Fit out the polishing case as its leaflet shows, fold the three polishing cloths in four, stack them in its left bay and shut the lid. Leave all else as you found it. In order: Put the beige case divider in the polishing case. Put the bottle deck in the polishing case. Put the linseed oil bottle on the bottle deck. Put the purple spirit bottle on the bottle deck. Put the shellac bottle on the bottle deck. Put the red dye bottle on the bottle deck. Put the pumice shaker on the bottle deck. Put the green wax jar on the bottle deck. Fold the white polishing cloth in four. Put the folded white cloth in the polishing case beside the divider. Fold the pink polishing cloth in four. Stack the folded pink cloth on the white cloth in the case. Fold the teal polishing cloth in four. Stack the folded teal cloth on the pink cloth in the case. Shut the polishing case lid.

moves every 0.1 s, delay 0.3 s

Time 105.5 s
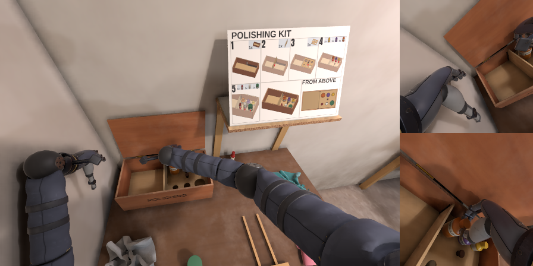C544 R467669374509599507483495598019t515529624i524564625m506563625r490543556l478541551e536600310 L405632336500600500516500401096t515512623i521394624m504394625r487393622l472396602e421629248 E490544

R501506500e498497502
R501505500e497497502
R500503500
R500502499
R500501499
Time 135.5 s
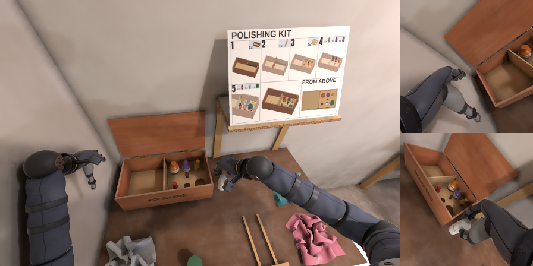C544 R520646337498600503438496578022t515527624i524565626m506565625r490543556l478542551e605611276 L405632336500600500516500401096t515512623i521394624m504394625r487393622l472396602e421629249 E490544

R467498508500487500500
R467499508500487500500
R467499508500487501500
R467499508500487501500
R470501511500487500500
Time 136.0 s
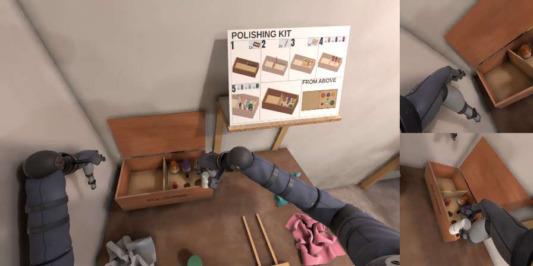C544 R503643339498600502421497561022t515527624i524565626m506565625r490543556l478542551e592613288 L405632336500600500516500401096t515512623i521394624m504394625r487393622l472396602e421629248 E490544

R475505517500487500500
R481512521500487500500
R484517523500487501500
R489523518500490501500
R495531509
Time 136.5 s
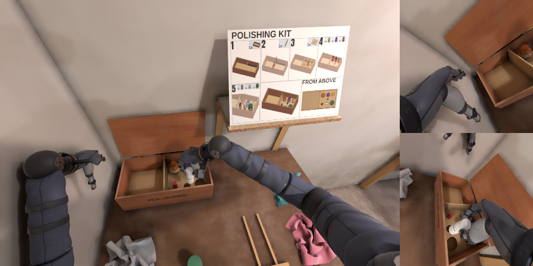C544 R488646347498600501408497540022t515527624i524565626m506565625r490543556l478542551e579611298 L405632336500600500516500401096t515512623i521394624m504394625r487393622l472396602e421629248 E490544

R499534501
R500531499
R500524500
R500519499
R501511500
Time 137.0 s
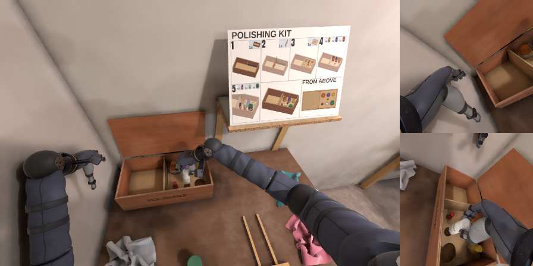C544 R485661352497600501405497532022t515527624i524565626m506565625r490543556l478542551e573613299 L405632336500600500516500401096t515512623i521394624m504394625r487393622l472396602e421629248 E490544

R501504500
Ri498488496
hold
R500500500
hold
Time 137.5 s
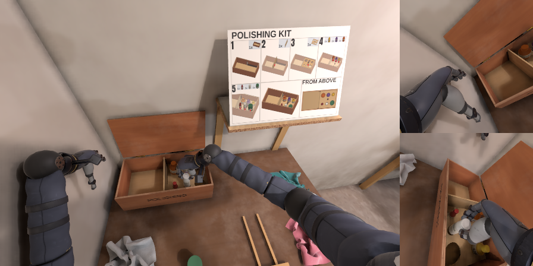C544 R485667352497600501405497532022t515527624i524564626m506565625r490543556l478542551e572615297 L405632336500600500516500401096t515512623i521394624m504394625r487393622l472396602e421629248 E490544

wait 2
R500501500
R499502500499500499500
R499503500498500499500
R499503501498500499500
hold
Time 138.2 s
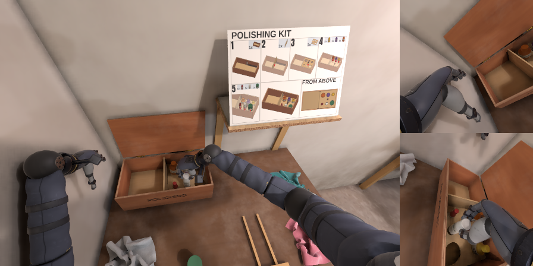C544 R485667352497600501405497532022t515527624i524564625m506565625r490543556l478542551e571615297 L405632336500600500516500401096t515512623i521394624m504394625r487393622l472396602e421629248 E490544

hold
hold
R500500500
R500501500
R500503500
R500504500
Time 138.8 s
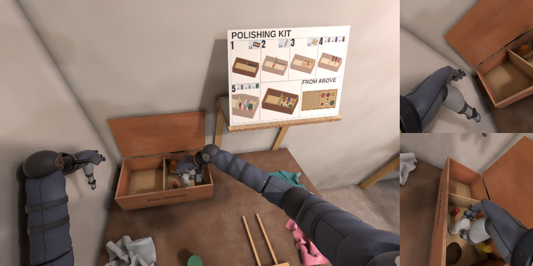C544 R484669352498600499405499532022t515527624i524564625m506565625r490543556l478542551e570614298 L405632336500600500516500401096t515512623i521394624m504394625r487393622l472396602e421629248 E490544

R500504499
R500504499
R500504500
R500503500
R500502500
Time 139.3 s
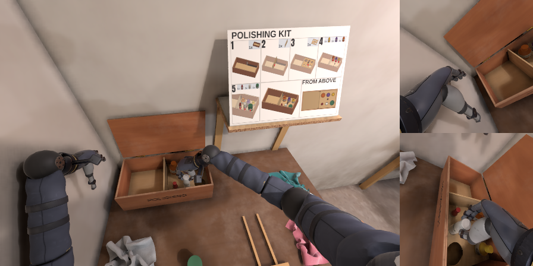C544 R484671352498600499405499532022t515527624i524564625m506565625r490543556l478542551e570615297 L405632336500600500516500401096t515512623i521394624m504394625r487393622l472396602e421629248 E490544

hold
hold
hold
R500502500
R500504500
R500506500
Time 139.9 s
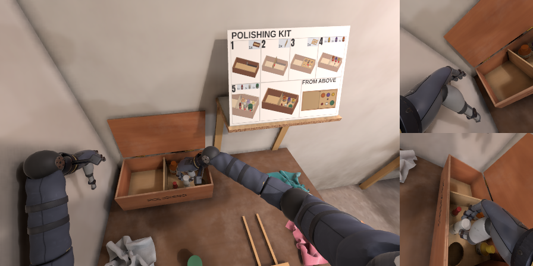C544 R484672352498600499405499532022t515527624i524564625m506565625r490543556l478542551e569615297 L405632336500600500516500401096t515512623i521394624m504394625r487393622l472396602e421629248 E490544

R501507500
R501507499
R500507499
R500508500
R500508500
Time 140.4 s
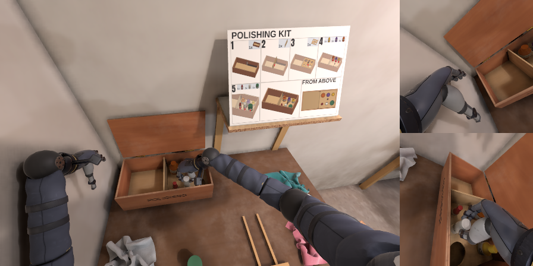C544 R485675352498600498405499532022t515527624i524564625m506565625r490543556l478542551e569616297 L405632336500600500516500401096t515512623i521394624m504394625r487393622l472396602e421629248 E490544

R500506500
R500505500
R500504500
hold
R500501500
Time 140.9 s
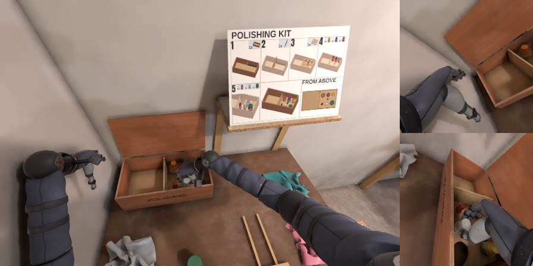C544 R484679352498600498405499532022t515527624i524564625m506565625r490543556l478542551e567616296 L405632336500600500516500401096t515512623i521394624m504394625r487393622l472396602e421629248 E490544

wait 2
Rt502513497i498491497m500495498
Rt501504499i499497499m500498499
Rt500499500i500501500m500501500
R500501500t500498500i500502500m500502500
Rt500497500i500503500m500503500
Rt500496500i500504500m500504500
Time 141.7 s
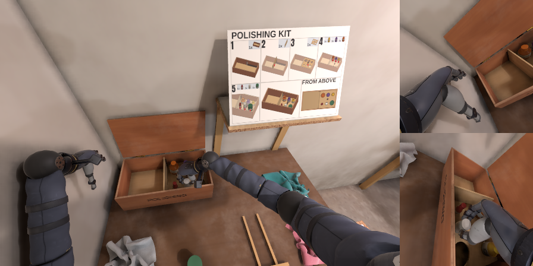C544 R484679352498600499405499532025t515525624i524565625m506565625r490543556l478542551e567617296 L405632336500600500516500401096t515512623i521394624m504394625r487393622l472396602e421629249 E490544

Rt500495500i500507500m500506500r500498504l500498504
Rt500497500r500499503l500499503
Rr500498507l501498506
Rr500499504l501499503
Rm500501500r500500504l500500503
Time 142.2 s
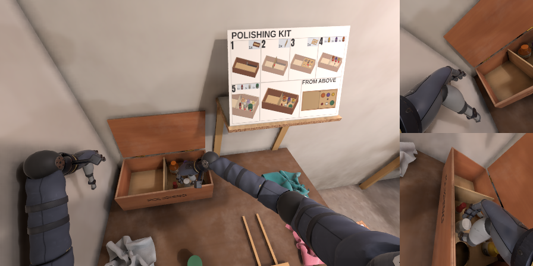C544 R484680352498600499405499532037t515520624i524573625m506572625r490542559l478541553e567617296 L405632336500600500516500401096t515512623i521394624m504394625r487393622l472396602e421629248 E490544

Rr500500502l500500502
Rr500500502
Rr500500502
Rr500500502l501500501
Rr500499501
Rl500500501
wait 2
R500485500
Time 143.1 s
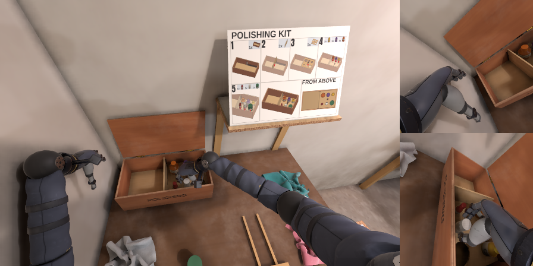C544 R484680352498600499405499532039t515520624i524574625m506573625r490540566l478539559e567617296 L405632336500600500516500401096t515512623i521394624m504394625r487393622l472396602e421629248 E490544

R500471500
R500464500
R500468499
R501480500
R500493500
hold
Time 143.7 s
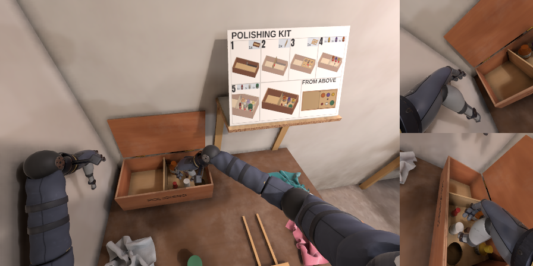C544 R484666352498600499405499532039t515520624i524574625m506573625r490540566l478539559e571614298 L405632336500600500516500401096t515512623i521394624m504394625r487393622l472396602e421629249 E490544

hold
R503499491500502500500t500492500i500509500m500509500
R506498481500504500500t500483500i500517500m500517500
R510497470500507499500i500516500m500516500
R511496461501510499500
R512496457501511499500
